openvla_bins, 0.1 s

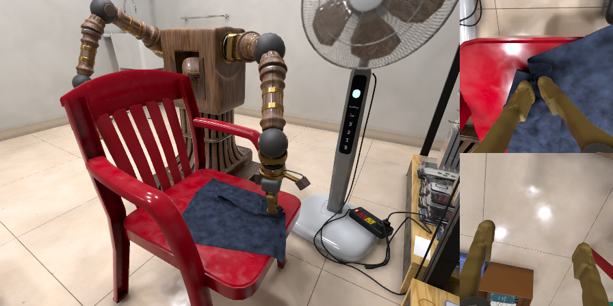R -577 -83 1066, 0 91 42, 83 23 -50, 100. L 124 154 714, 9 85 52, -31 52 -80, 7. Camera 826, 0 -91 -42

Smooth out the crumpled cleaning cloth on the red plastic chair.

128 128 128 128 128 128 255 126 129 124 128 128 128 16
